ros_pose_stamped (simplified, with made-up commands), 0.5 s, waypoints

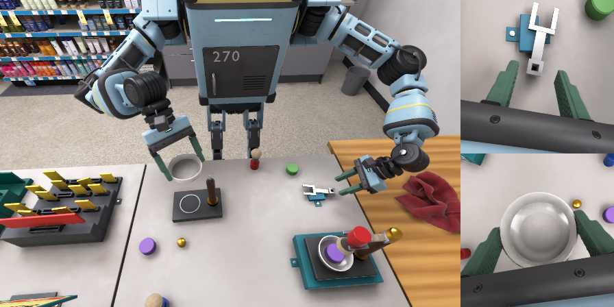R 487 -185 1050, 47 33 -82, 56 -83 -1, 87. L 469 326 865, -10 -57 -82, -99 17 0, 46. Base. Camera 816 -91 1491, -64 5 -77, 7 100 0
right_pose: {position: {x: 0.4871, y: -0.1850, z: 1.0497}, orientation: {x: -0.911, y: -0.278, z: -0.289, w: 0.093}}
right_gripper: {position: 0.0873}
left_pose: {position: {x: 0.4694, y: 0.3258, z: 0.8652}, orientation: {x: 0.613, y: -0.730, z: 0.196, w: 0.229}}
left_gripper: {position: 0.0463}
base: {forward: 0.0000, left: 0.0000, turn_left: 0.000}

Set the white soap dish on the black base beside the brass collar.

right_pose: {position: {x: 0.4814, y: -0.2056, z: 0.9082}, orientation: {x: -0.912, y: -0.278, z: -0.287, w: 0.093}}
right_gripper: {position: 0.0856}
left_pose: {position: {x: 0.4695, y: 0.3260, z: 0.8652}, orientation: {x: 0.613, y: -0.730, z: 0.195, w: 0.229}}
base: {forward: -0.0001, left: 0.0001, turn_left: 0.000}
